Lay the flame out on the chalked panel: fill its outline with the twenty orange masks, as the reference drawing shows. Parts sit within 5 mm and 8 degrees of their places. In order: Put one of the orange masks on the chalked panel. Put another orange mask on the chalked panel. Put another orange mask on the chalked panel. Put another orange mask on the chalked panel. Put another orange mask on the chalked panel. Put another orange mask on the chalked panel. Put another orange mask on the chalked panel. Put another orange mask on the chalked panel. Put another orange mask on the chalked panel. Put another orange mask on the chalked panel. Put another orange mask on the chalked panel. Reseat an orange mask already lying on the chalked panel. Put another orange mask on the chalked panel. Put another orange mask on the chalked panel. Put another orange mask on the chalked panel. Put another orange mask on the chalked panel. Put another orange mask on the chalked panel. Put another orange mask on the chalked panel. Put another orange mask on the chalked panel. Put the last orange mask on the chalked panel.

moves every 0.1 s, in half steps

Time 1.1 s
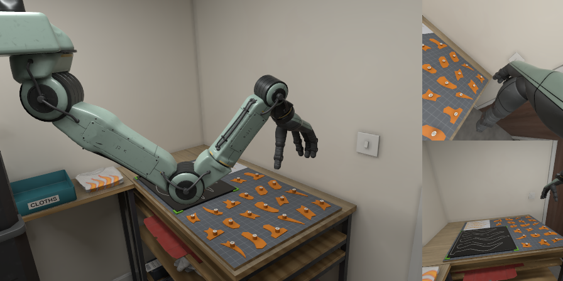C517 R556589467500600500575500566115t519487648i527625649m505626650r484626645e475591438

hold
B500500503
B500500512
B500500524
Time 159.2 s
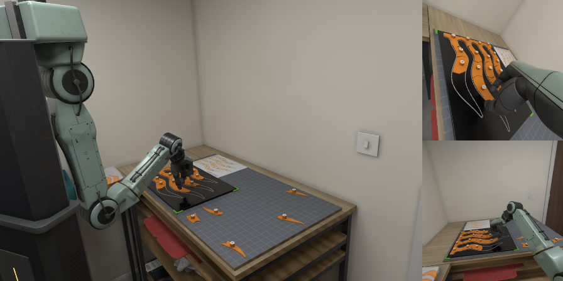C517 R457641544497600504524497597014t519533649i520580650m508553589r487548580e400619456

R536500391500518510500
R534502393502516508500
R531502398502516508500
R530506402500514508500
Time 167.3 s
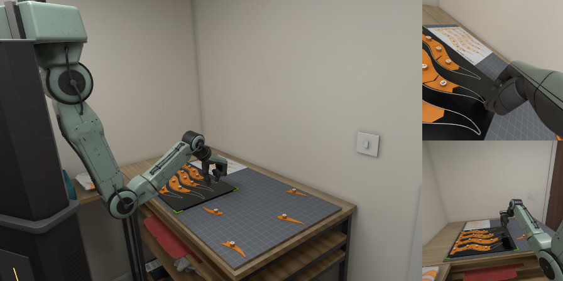C517 R495641547494599510574498567014t520533649i521579650m508553589r487549579e417617468

R628500484495520495500
R628498484495520495500
R628498484497522495500
R628500484497522495500
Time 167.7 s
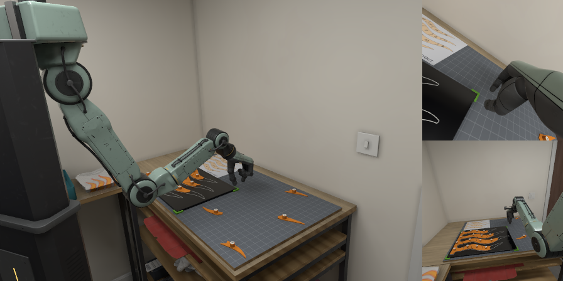C517 R524641543497600507584498555014t520533649i521579650m508553589r487549579e433611475

R628500484495520495500
R628498484497520495500
R626498485497520495500
R612502488497518495500
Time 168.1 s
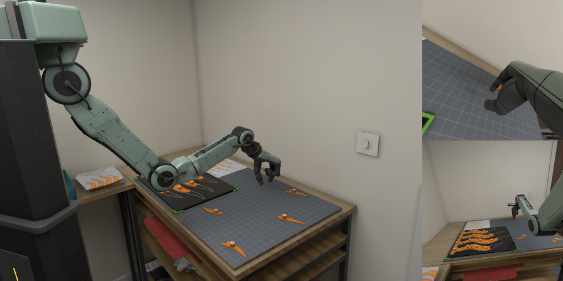C517 R552641539500600504591499542014t520533649i521579650m508553589r487549579e451600481

R598504489497516495500
R588506489497514497500
R575510495497512497500
R565514495497512497500
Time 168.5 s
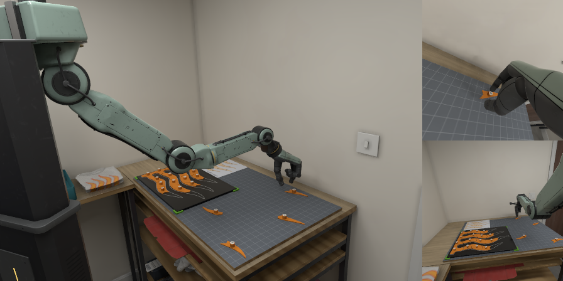C517 R572643537501600502595499532014t520533649i521579650m508553589r487549579e466587485

R546516495499508496500
R524516498499504496500
R509516502
R501510504
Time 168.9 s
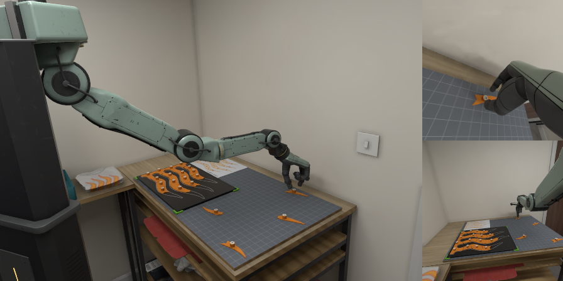C517 R579646536502600501596498528014t520533649i521579650m508553589r487549579e472579487

R499506502
hold
hold
hold
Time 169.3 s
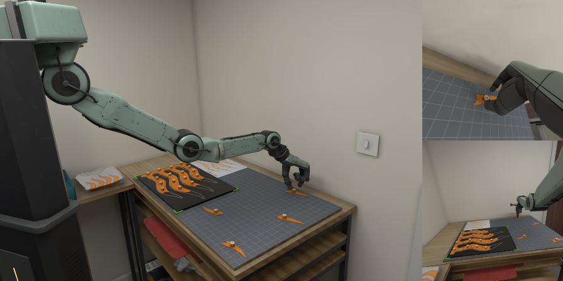C517 R579647536503600501596497528014t520533649i521579650m508553589r487549579e472579487

R499508502t500502500i500498500
R497518505t500505499i500495499m500500499r500500499
R497518503t500502500i500498500m500500501r500500501
R498514500t500504500i500496500
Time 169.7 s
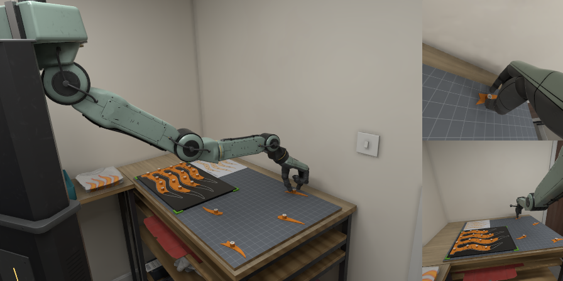C517 R578650536502600501596497528009t520536648i521576650m508553589r487549579e472579488

R500510500i500496500
Rt500504500i501495500
Rt500504500i501495500
R500500500t499504500
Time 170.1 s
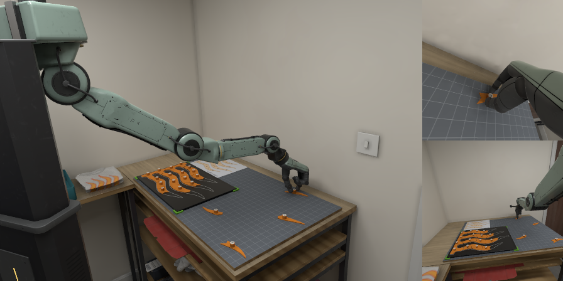C517 R578651536503600501596497528004t520539649i522572651m508553590r487549580e472579488

Rt500501499i500498499m500500499r500500499
Rt500504498i500496498m500500496r500500497
R500500500r500500496
R500490500t501505499i501495499m500500496
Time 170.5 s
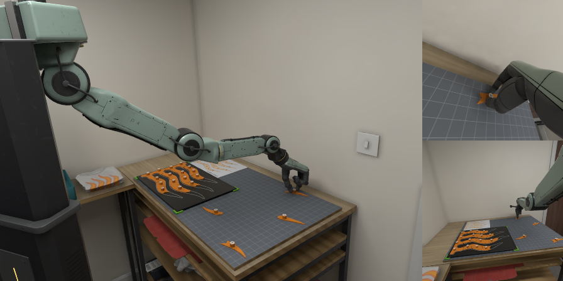C517 R578651536503600501596497528003t520540648i521571650m508553587r487549577e472579488

R498478500m500500496r500500497
R496468501m500500496r500500497
R491462504t500505499m500500496r500500497
R470462513
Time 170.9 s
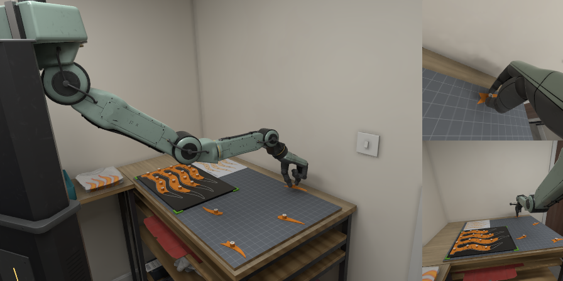C517 R577644537503600501596497528002t520540648i522570650m508553582r487549573e470581487

R446466523r500501498
R420478535500498500500
R399488544
R388496547
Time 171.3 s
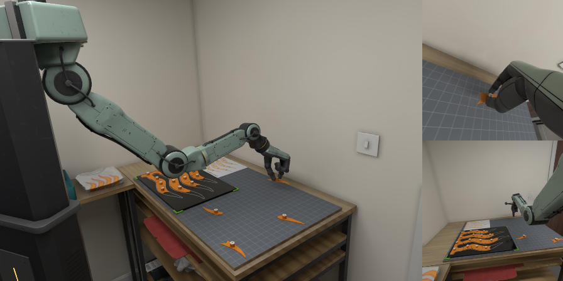C517 R558639545504600501596496529002t520541648i522570650m508553581r487550572e457593488

R382500550500498502500
R380502551
R380504551499498502500
R383502552499498502500
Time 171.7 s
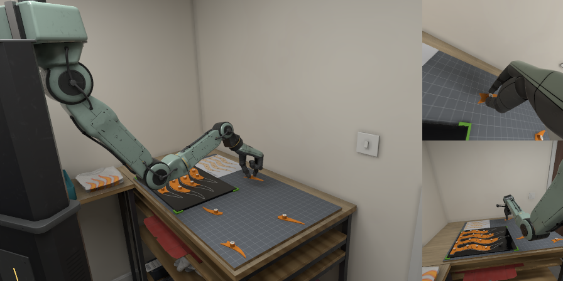C517 R532639556504600501595496530002t520541648i522570650m508553581r487550572e441604488

R381502553
R381502553500498502500
R380502551500496502500
R382506550
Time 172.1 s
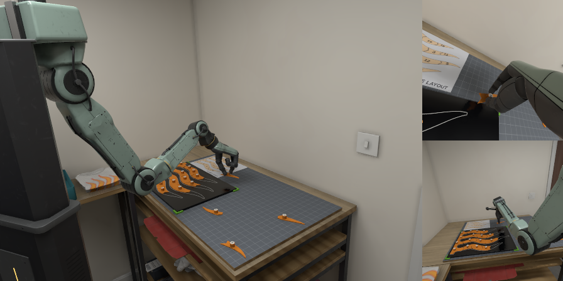C517 R506639567503600502595496532002t520541648i522570650m508553581r487550572e427609488

R384512550499498502500
R399518544t501504499i500496499
R420524535
R450526524500498502500
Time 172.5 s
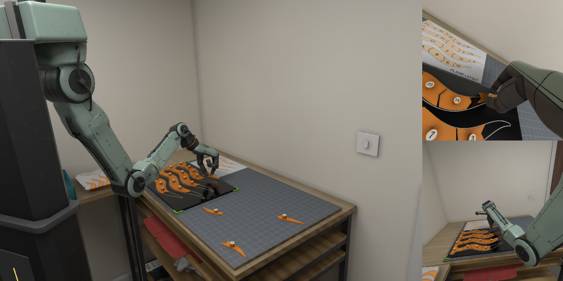C517 R486644576503600501595497532002t520541648i521570650m508553581r487550572e418611489

R474526512
R491522504
R498516500
R500510500
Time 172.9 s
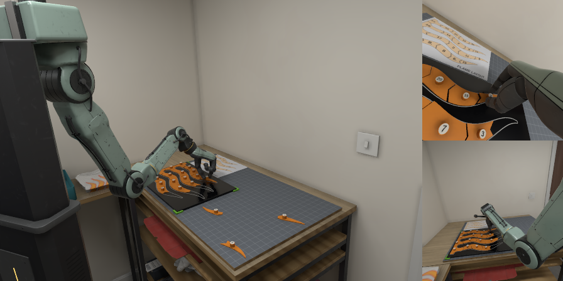C517 R484648577502600501594497533002t520541648i521570650m508553581r487550572e416612488

R500508500
hold
hold
R500500502500496500500
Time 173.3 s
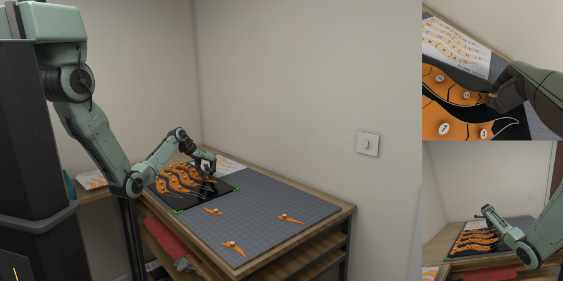C517 R484649577502600501594497533002t520541648i521570650m508553581r487550572e416612488

R499500504500492500500t501503499i500497499
Rt500501500i500499500
Rt500499500i500501500
hold
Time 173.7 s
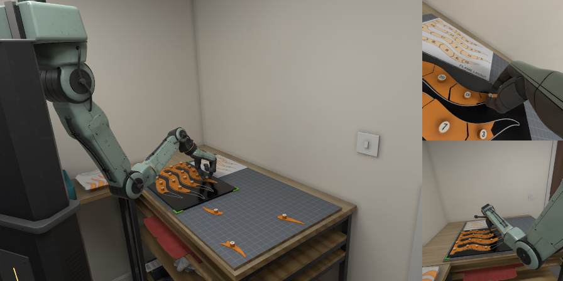C517 R484649578502600501593497536003t520540648i521571650m508553581r487550572e416612488

Rt500499500i500501500
Rt500499500i500501500
Rt500497500i499503500
hold
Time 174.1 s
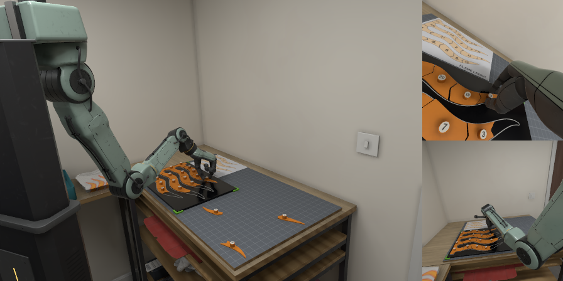C517 R484649578502600501593497536006t520538648i521573650m508553581r487550572e416612488

Ri499503500m500500501r500500501
Rt499500500i500502500m500499504r500499504
Rt500501500m500498505r500499506
R500496500m500498505r500499506
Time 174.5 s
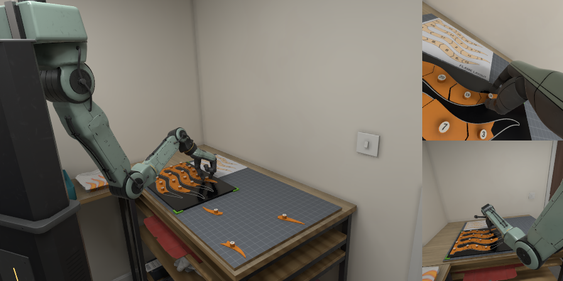C517 R484649578502600501593497536007t519537648i521575650m508551585r487549577e416612488

R500492500t500499500i499502500m500500503
R500490500t500496500i499504500m500501502
R500488498m499501502r500500501
R499482496500502500500t500497500m499501502
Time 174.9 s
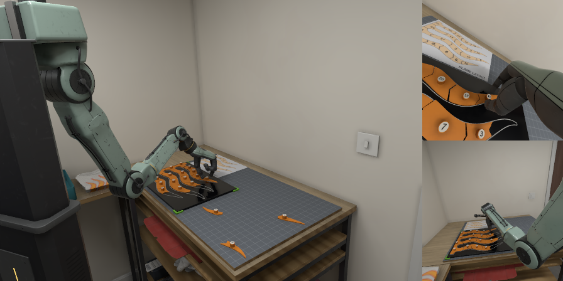C517 R484646577502600502593497536012t519534648i520579650m508552588r487549579e416612488

R500476490502506500500
R505476468502516501500
R509480440502530501500
R510488411504544501500
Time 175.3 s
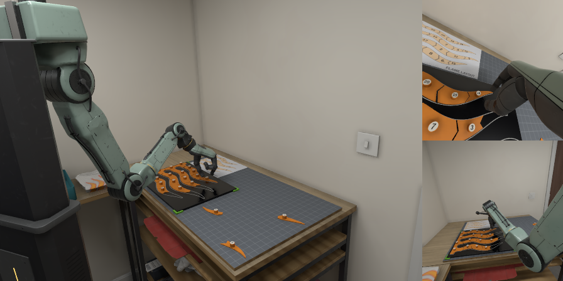C517 R485642570502600503597497524013t519533648i520579650m508552589r487549580e416613486

R513494388506556501500
R516498375508562500500
R515500371506564501500
R514502369506566499500
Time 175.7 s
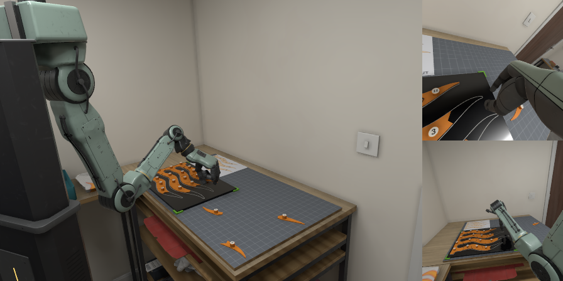C517 R488641541505599509596498473014t519533648i520579650m508552589r487549580e411617474

R515504371505566497500
R513506374505564497500
R512508378503562497500
R510514393501556498500
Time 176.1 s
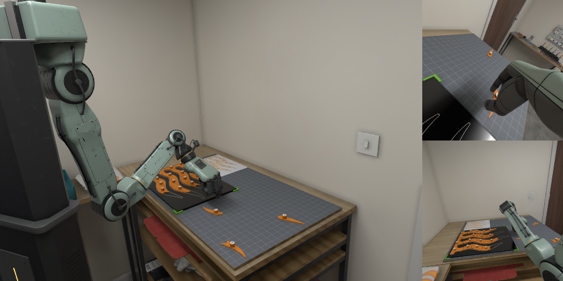C517 R491642514512599510573498432014t519533648i520579650m508552589r487549580e408618465

R509520416501544496500
R506520447499528496500
R502518473500516498500
R502514489
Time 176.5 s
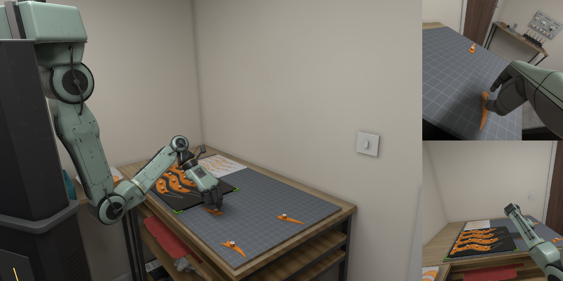C517 R492646504516598509559498419014t519533648i520579650m508552589r487549580e406619462

R501510498
R500506500
hold
hold
hold
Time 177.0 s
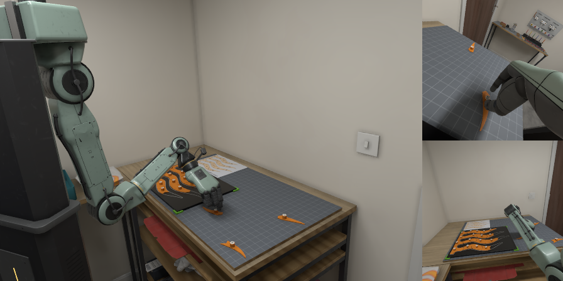C517 R492647504516598509559497419014t519533648i520579650m508552589r487549580e406619462

R502508501t500501500i500498500
R503518503t501505499i501495499m500500499r500500498
R503520503t500501500i500498500m500500501r500500501
R500516502t500504500i500496500m500500501r500500501
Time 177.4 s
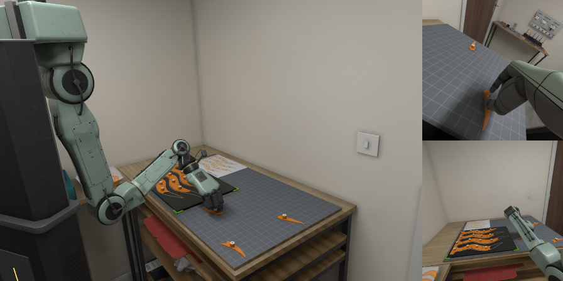C517 R493650504516598508559497419009t520536648i521576650m508552589r487549579e406619462

R500510500t500506501i500496501m500500501r500500501
Rt500503500i501495500
Rt500504500i501495500
Rt500501499
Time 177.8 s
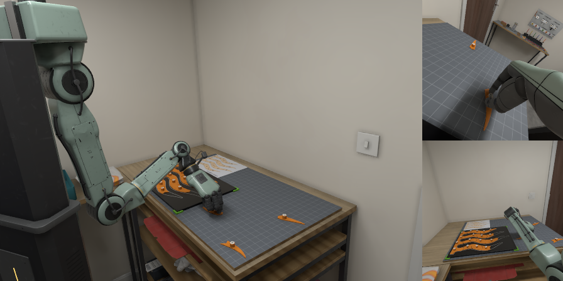C517 R493651504516598508559497419004t520539649i521572651m508552590r487549580e405619461

Rt500505499i500494498m500500497r500500498
Rm500499496r500500496
Rt500506499
R500492500t501505499m500500496r500500496
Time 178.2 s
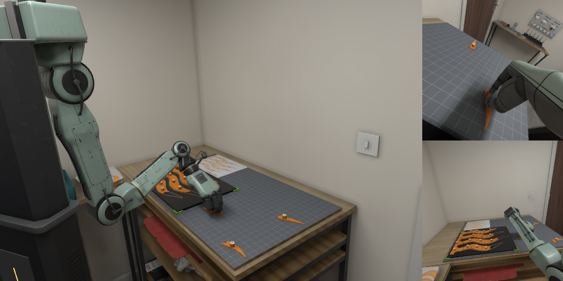C517 R493651504516598509559497419002t520540649i521571650m508552586r487549576e405619461

R500482500i501495499m500500496r500500497
R500470502500498500500r500501497
R499460504500492500500t500505499m500501497r500501498
R497460513500478500500
